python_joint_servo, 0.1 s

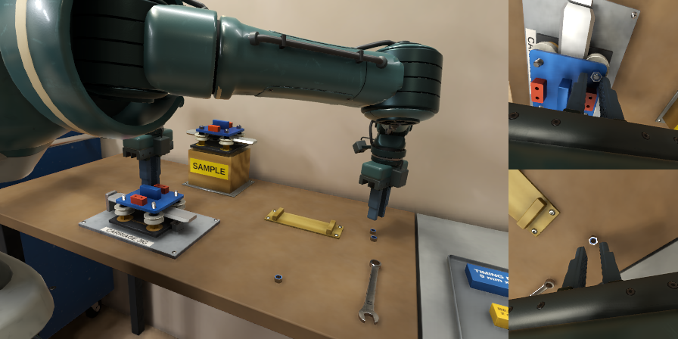R joints 84 56 -102 61 -85 74 -58, 527 -472 53, 0 0 -100, 89 -45 0, 19. L joints 87 18 -102 112 -98 80 6, 342 11 82, 0 1 -100, 100 0 0, 18. Torso joints 414. Base. Camera -208 -483 365, 87 38 -32, 41 -91 6
right.servo_j([1.462, 0.976, -1.775, 1.065, -1.484, 1.288, -1.015])
right.gripper.move(0.019)
left.servo_j([1.510, 0.309, -1.773, 1.956, -1.708, 1.397, 0.096])
left.gripper.move(0.018)
torso.move(0.414)
base.move(0.000, 0.000, 0.000)

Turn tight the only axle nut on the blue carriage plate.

right.servo_j([1.465, 0.976, -1.774, 1.065, -1.484, 1.291, -1.014])
left.servo_j([1.527, 0.342, -1.785, 1.953, -1.692, 1.378, 0.056])
torso.move(0.412)
